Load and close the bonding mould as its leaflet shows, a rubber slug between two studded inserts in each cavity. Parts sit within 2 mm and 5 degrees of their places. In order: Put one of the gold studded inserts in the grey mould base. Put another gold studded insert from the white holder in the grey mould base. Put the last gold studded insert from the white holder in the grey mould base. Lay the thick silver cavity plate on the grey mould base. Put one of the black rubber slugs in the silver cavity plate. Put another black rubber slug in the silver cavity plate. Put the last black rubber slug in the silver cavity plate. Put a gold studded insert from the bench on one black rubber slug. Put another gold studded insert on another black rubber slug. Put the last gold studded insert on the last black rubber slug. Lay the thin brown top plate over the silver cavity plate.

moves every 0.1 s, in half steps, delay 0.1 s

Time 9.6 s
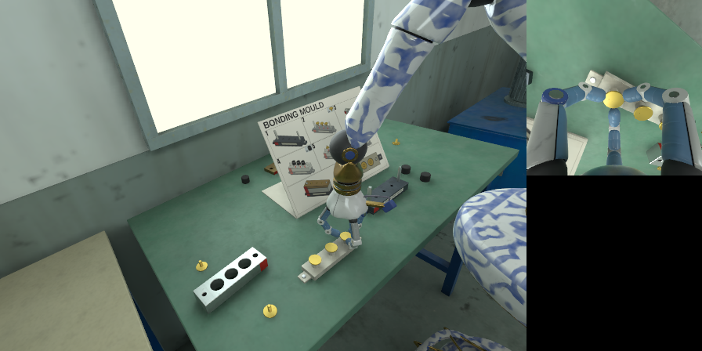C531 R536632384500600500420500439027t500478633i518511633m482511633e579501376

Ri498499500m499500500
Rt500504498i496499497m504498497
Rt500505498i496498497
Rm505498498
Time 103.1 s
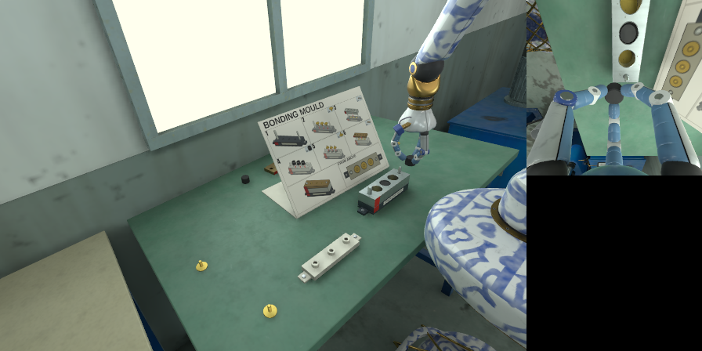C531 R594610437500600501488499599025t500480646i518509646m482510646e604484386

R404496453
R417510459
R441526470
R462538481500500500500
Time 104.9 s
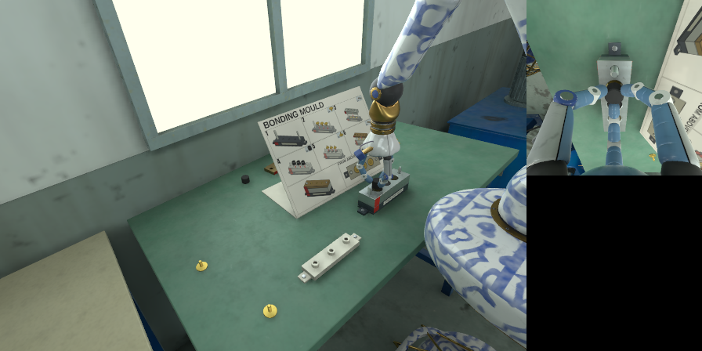C531 R568618424500600500488500599025t500480646i517509646m482510646e591487385

R500508500
R500510500
R500510500
R500510500
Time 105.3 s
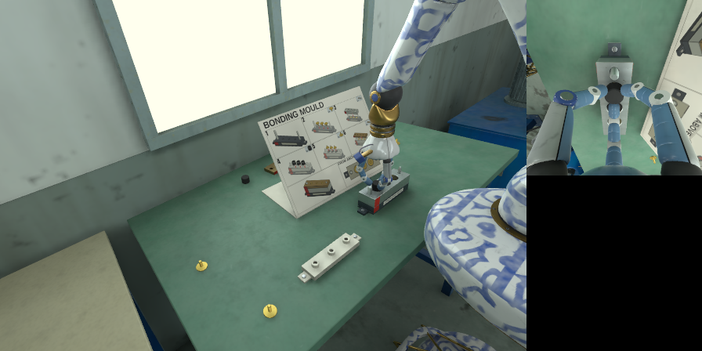C531 R568620424500600500488500599025t500480646i517509646m482510646e590488386

hold
R500502500
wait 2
R501502502t500504498i496497498m505497498
Rt500501499i499499499m502499499
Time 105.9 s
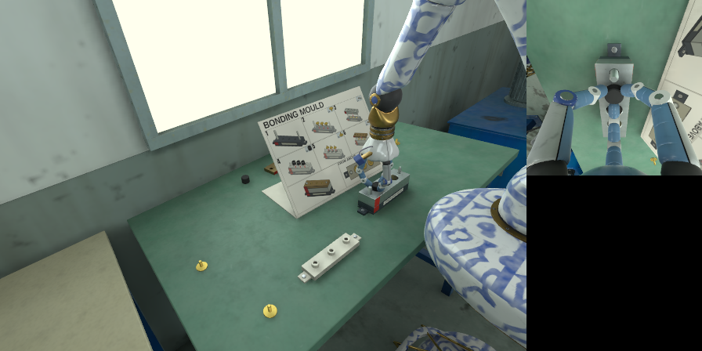C531 R568622424500600500488500599025t500480646i517509646m482510646e589489387

Rt500499500i501500500m499500500
Rt500499500i501501500m499501500
Rt500498500i501501500m498501500
Rt500498500i502501500m498501500
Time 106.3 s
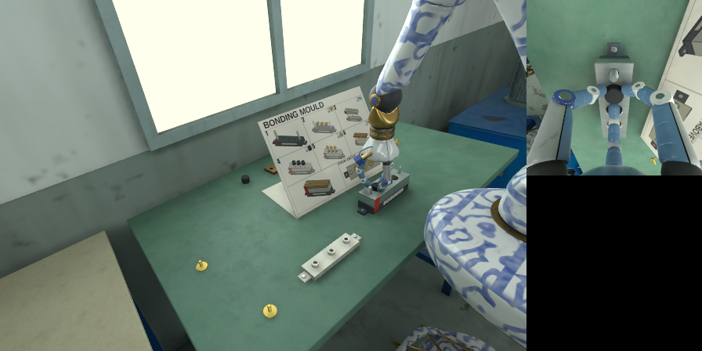C531 R568622424500600500488500599028t500478646i519510646m481511646e589489388

R500498500
R500482500t500493500i507504500m494504500
R497460500t500487500i511507500m489507500
R483432508500502500500t500486500i512508500m488507500
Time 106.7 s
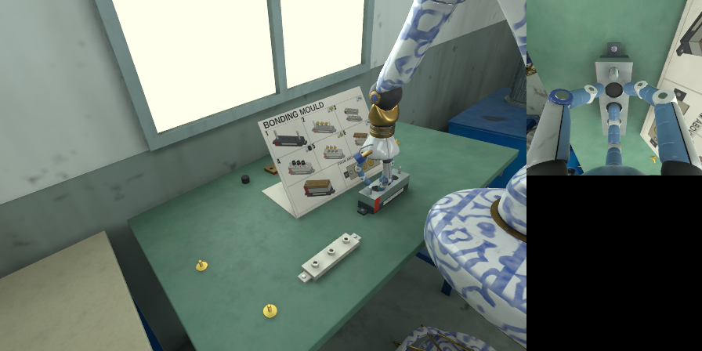C531 R568619424500600500488500599038t500473646i523513646m477513646e590489387

R468412520500508500500t500491500
R451400531500514500500
R440396537499518498500t500499501
R431398542499522498500
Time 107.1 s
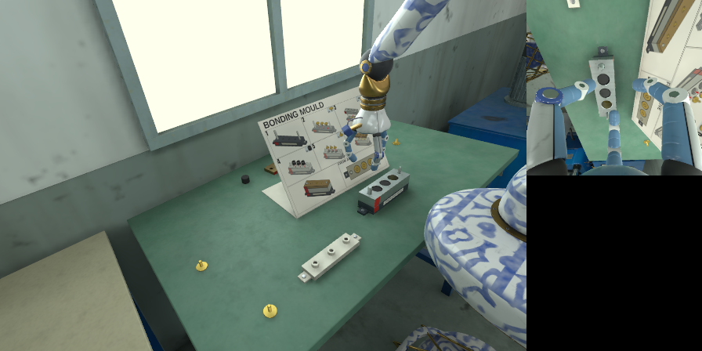C531 R560600429500600501495499600061t500461646i533519646m466519646e595484379

R428402544500524500500
R426402545500524500500
R426404545500524500500
R428410544500522500500
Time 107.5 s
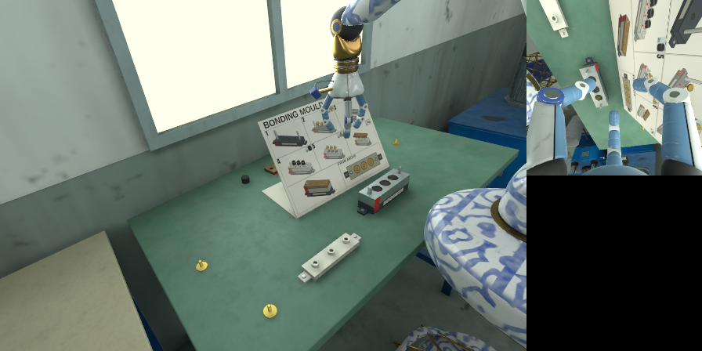C531 R545578438500600500512500599062t500461647i534519646m466519646e592484378

R434420539500520500500
R443430535500516500500
R455446527500510500500
R468460520500506500500
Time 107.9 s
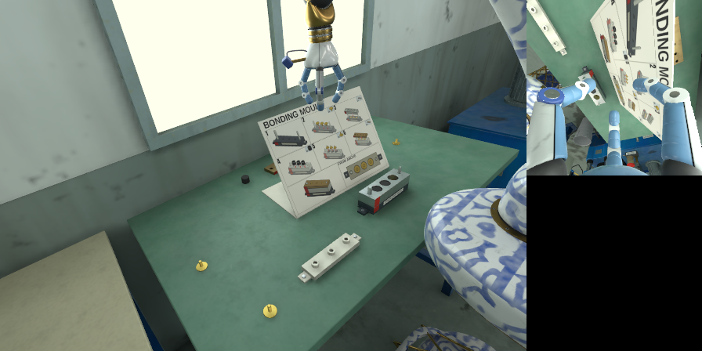C531 R532562446501600500525500597062t500461647i534519646m466519646e584489383

R479474512501504502500
R489488506
R497496502
hold
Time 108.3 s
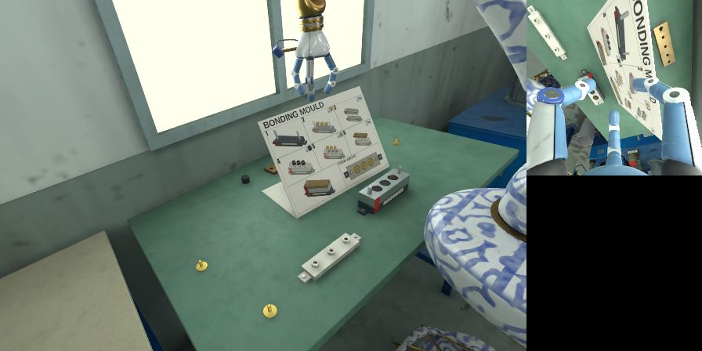C531 R528557448500600501527499596062t500461647i534519646m466519646e581492386

hold
hold
B504503500
B512509500
B521515500
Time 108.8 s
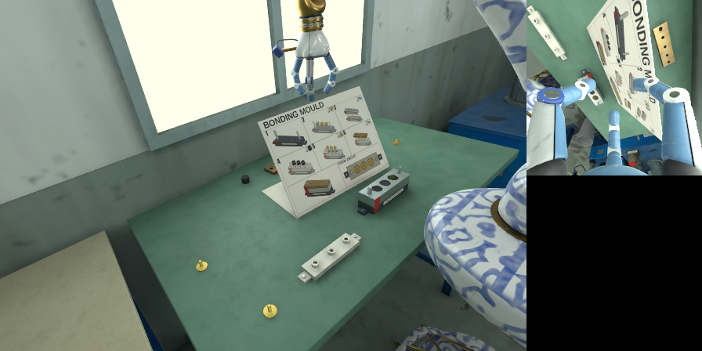C531 R528557448500600501527499596062t500461647i534519646m466519646e580492386

B529520500
B534524500
B536526500
B536526500
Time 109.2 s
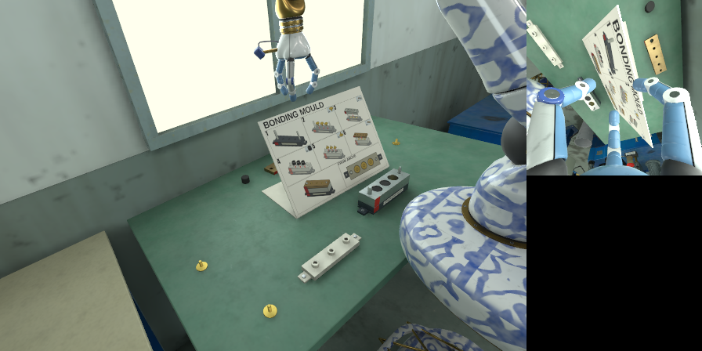C531 R514557453500600501527499596062t500461647i534519646m466519646e567492390

B533524501
B528520500
B520514500
B511508500
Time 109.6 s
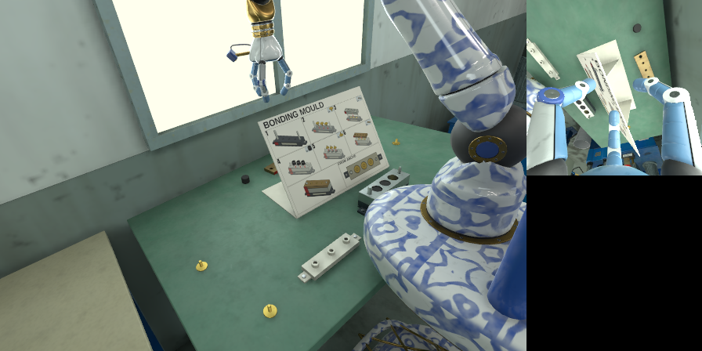C531 R497557458500600500527499596062t500461647i534519646m466519646e550492395

hold
hold
hold
hold
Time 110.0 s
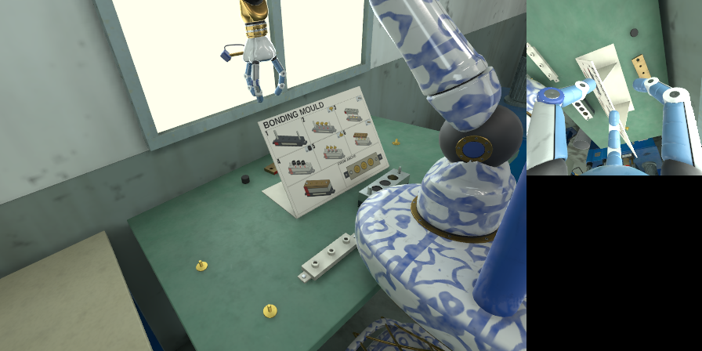C531 R494557458500600501527499596062t500461647i534519646m466519646e547492396

hold
hold
hold
R498502501
R491512507
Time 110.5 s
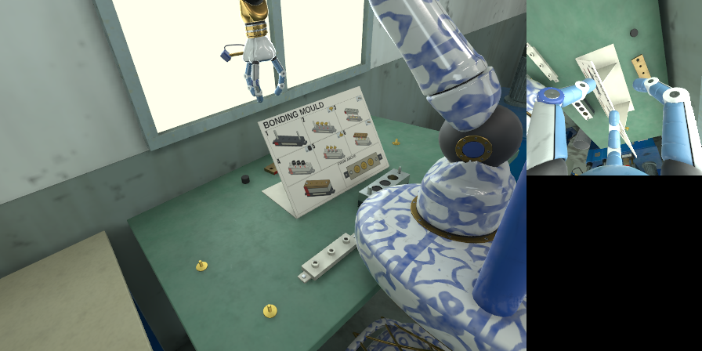C531 R494557459500600501527499596062t500461647i534519646m466519646e547492396

R480526516500502503500
R464550528499504506500
R453570537499504506500
R444588542499504508500
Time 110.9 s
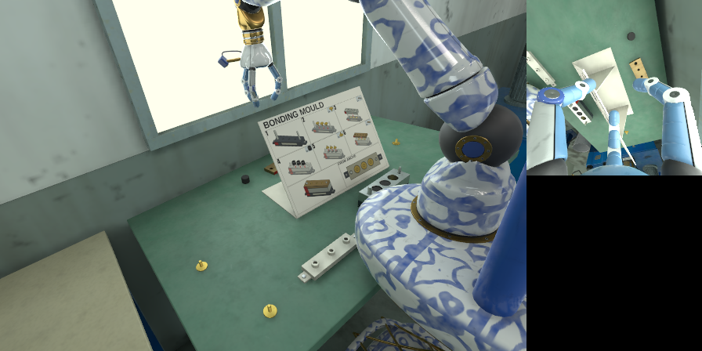C531 R490563462498600500529500596062t500461647i534519646m466519646e544496400

R439598543499506511500
R444604539499506511500
R449608532498506514500
R456612522498506514500
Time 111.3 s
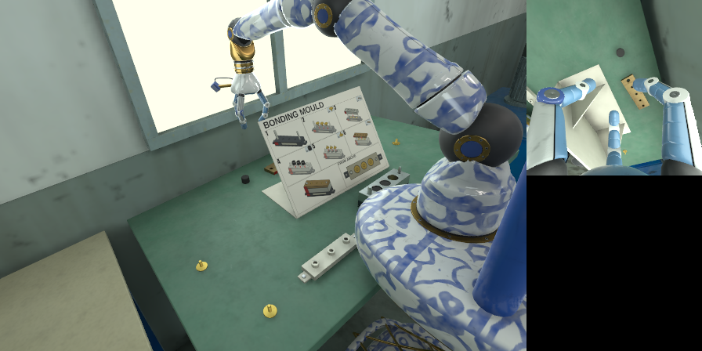C531 R478583470493600498532504595062t500461647i534519646m466519646e535511410

R464612516500506513500
R470610511500506510500
R478600507499506508500
R482584504
